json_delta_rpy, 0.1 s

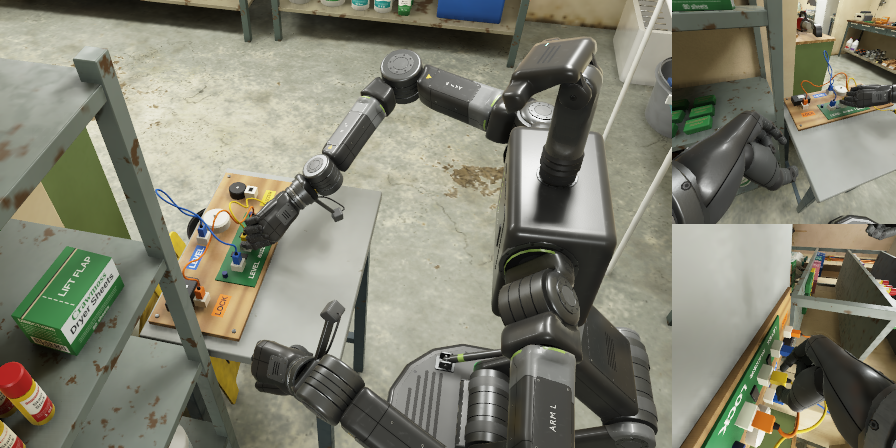R 611 -2 914, 82 1 -57, 1 100 2, 11, tips 8 30 123, 15 67 126, 6 45 65, -10 42 58, -22 40 52. L 415 330 1037, 0 -57 -82, -100 1 0, 23, tips 15 -20 124, 15 -73 126, 6 -43 74, -10 -40 66, -21 -39 59. Base. Camera 219 808 1910, 15 -66 -74, -98 -22 -1

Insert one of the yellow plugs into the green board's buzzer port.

{"right": {"position": {"x": -0.4, "y": 1.0, "z": 2.8}, "rotation": {"roll": 0.1, "pitch": 3.2, "yaw": 0.1}, "middle": {"middle_x": 0.0, "middle_y": -0.9, "middle_z": 4.5}}}
